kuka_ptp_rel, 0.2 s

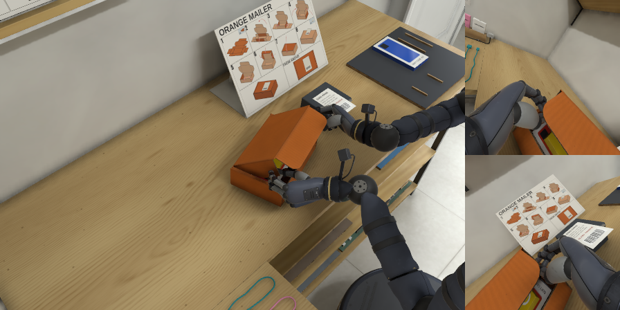R joints 13 29 -52 112 -42 -75 155, 548 -146 962, 86 36 -37, 38 -92 0, 1, tips 16 40 124, 25 57 126, 6 55 124, -10 43 56, -22 42 51. L joints 7 13 -42 107 -48 -63 141, 557 75 961, 82 -44 -37, -47 -88 0, 6, tips 17 -37 125, 23 -58 126, 9 -56 125, -10 -43 56, -22 -42 51. Torso joints 789. Base. Camera 347 742 1855, 29 -58 -76, -89 -45 0

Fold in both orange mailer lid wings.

R: PTP_REL {A1 -0.04, A2 0.09, A3 0.04, A4 0.03, A5 0.04, A6 0.06, A7 0.07}
R: GRIP(0.3)
R: SET_thumb({thumb_x -0.2, thumb_y -2.9, thumb_z 1.8})
R: SET_index({index_x 0.1, index_y 0.9, index_z 0.5})
R: SET_middle({middle_x 0.2, middle_y 1.7, middle_z 1.7})
L: PTP_REL {A1 0.03, A2 -0.06, A3 -0.06, A4 -0.04, A5 -0.06, A6 -0.06, A7 -0.02}
L: GRIP(14.7)
L: SET_thumb({thumb_x -0.5, thumb_y 6.0, thumb_z 0.0})
L: SET_index({index_x -0.3, index_y -7.2, index_z 0.2})
L: SET_middle({middle_x 0.6, middle_y -6.6, middle_z 0.0})
L: SET_ring({ring_x 0.1, ring_y 0.1, ring_z 1.7})
